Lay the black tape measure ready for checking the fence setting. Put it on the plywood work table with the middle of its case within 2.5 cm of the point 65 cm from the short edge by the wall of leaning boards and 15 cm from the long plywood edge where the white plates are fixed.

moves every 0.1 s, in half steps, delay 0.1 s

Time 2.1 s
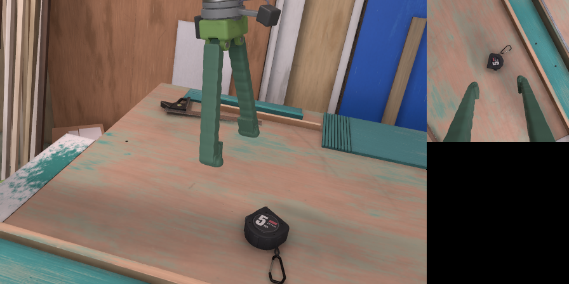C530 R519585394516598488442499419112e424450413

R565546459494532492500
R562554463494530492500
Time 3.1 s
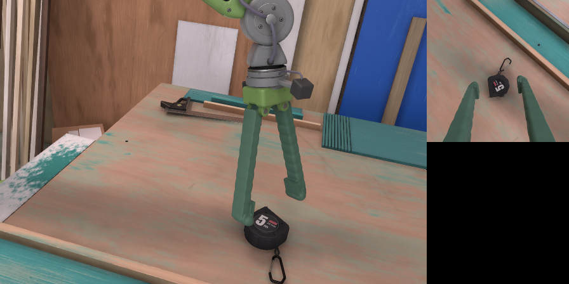C530 R537607382516596478419500441112e437489411

R498516501
R498534501
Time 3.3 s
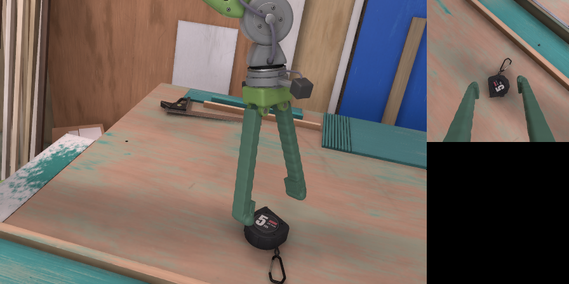C530 R538607382516596478419500441112e437488411

R498550501
R501554502499500498484
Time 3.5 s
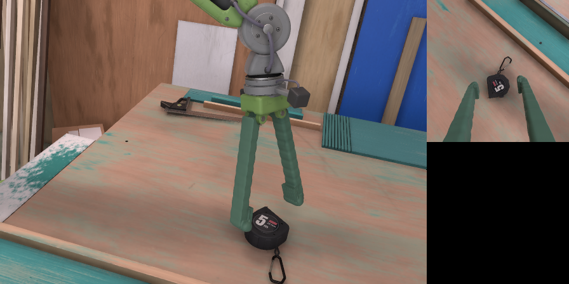C530 R537612382516596478419500441112e437491411

R499546503
R500532500
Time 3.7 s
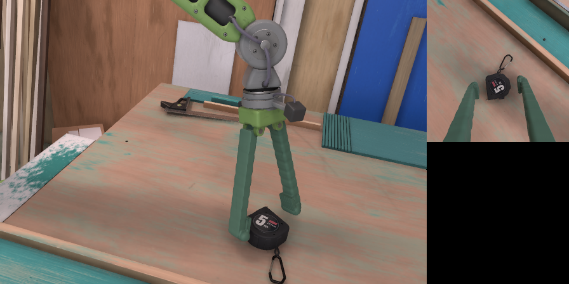C530 R537618382516596478419500441112e437495411

R500514500
hold
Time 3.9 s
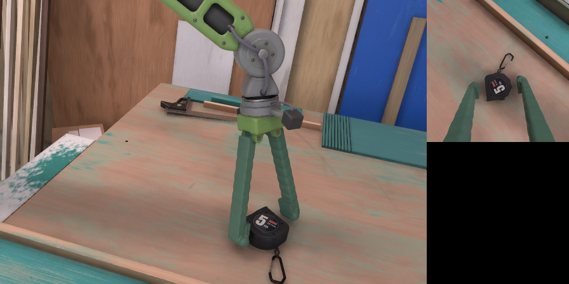C530 R537620382516596478419500441108e438498411

R500500500
R500500500501500502461
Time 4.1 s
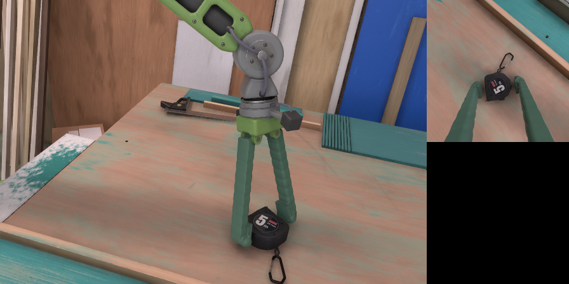C530 R537620382517596478419500441096e438498411

hold
R500500500
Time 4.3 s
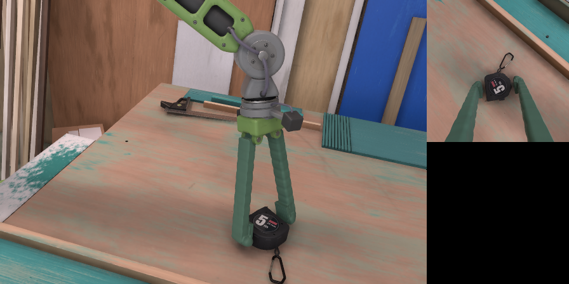C530 R537621382516596478419500441088e438499411

hold
hold
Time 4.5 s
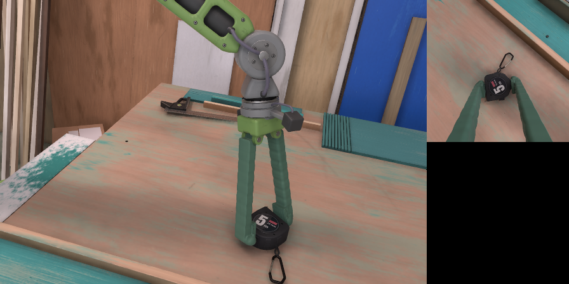C530 R537621382516596478419500441074e438499411

hold
hold
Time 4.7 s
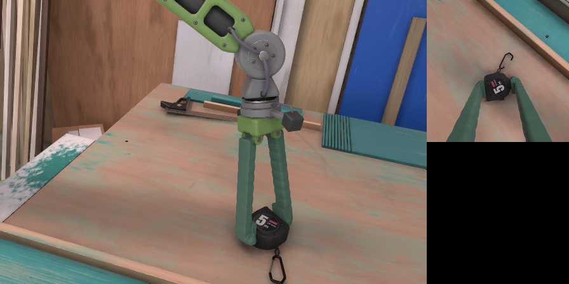C530 R537621382516596478419500441073e438499411

hold
R500498500
R500482500
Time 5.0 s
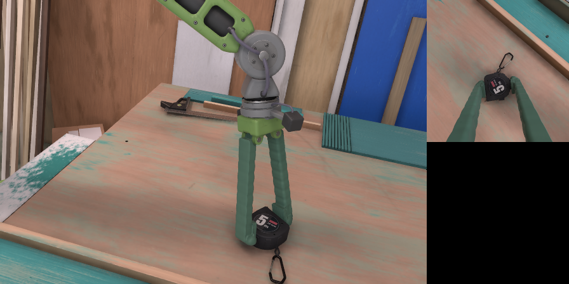C530 R537621382516596478419500441073e438499411

R498462501
R490450502
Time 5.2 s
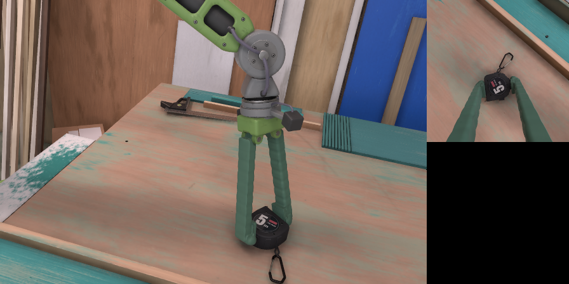C530 R537620382516596478419500441073e438498411

R484454503
R488470503
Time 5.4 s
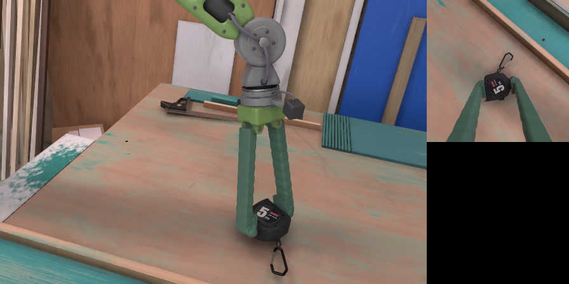C530 R536614382516596478419500441073e437491411

hold
hold
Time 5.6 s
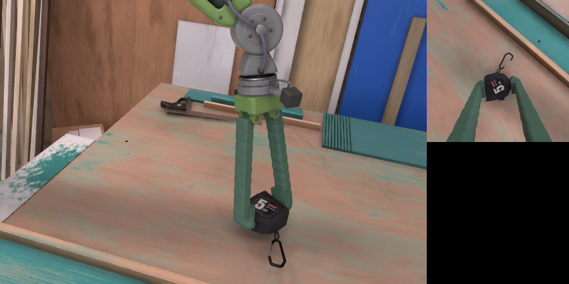C530 R535611383516596478419500441073e436486411

hold
R482496503
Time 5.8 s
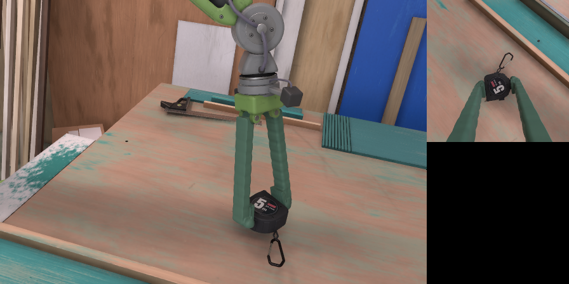C530 R535611383515596478419500441073e436487411

R460494508
R437490516
